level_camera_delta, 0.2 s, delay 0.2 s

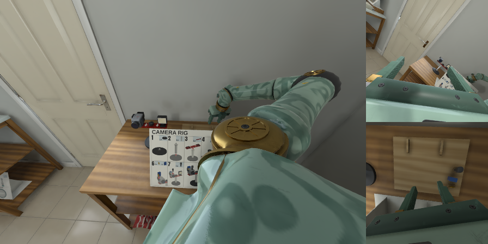R 190 458 586, -11 96 24, 97 5 25, 51. L -415 304 -154, -27 7 96, 86 -43 27, 110. Base. Head -63 38. Camera 648, 0 62 79, 100 0 0

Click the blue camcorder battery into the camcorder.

R573567499504536496503 L500500500 B500500500 E501500
